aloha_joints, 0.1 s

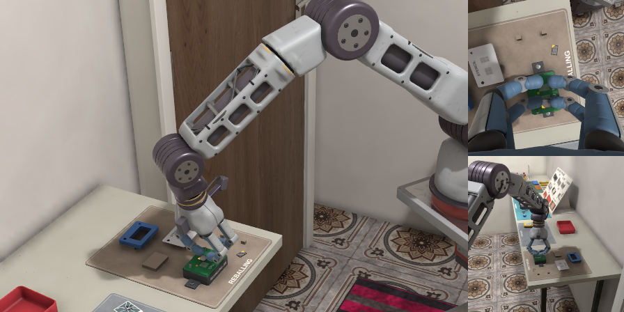R joints 6 46 82 -8 66 -116, 887 -94 42, -26 -10 -96, -40 91 1, 5, tips 18 -11 129, 18 10 129, -18 13 130, -18 -13 130. Torso joints 343. Camera 1392 1053 970, -38 -78 -49, -89 46 -4
[0.105, 0.804, 1.439, -0.141, 1.157, -2.020, 0.04, 0.018, -0.011, 0.129, 0.018, 0.010, 0.129, -0.018, 0.013, 0.130, -0.018, -0.013, 0.130, 0.343]

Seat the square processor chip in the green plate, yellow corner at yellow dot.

[0.096, 0.806, 1.452, -0.179, 1.126, -2.125, 0.04, 0.018, -0.011, 0.129, 0.018, 0.010, 0.129, -0.018, 0.011, 0.128, -0.018, -0.010, 0.128, 0.343]
